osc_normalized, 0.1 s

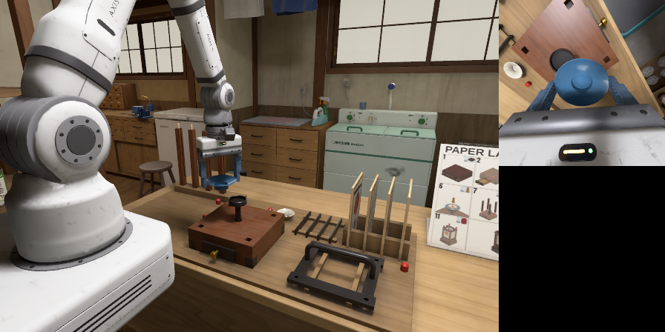R 469 15 198, 1 1 -100, -84 54 0, 86. Base. Camera -166 -444 482, 83 48 -30, 50 -87 -2

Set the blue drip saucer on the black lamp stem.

[0.024, -0.059, -0.054, 0.000, 0.000, 0.000, -0.38, 0.000, 0.000, 0.000]
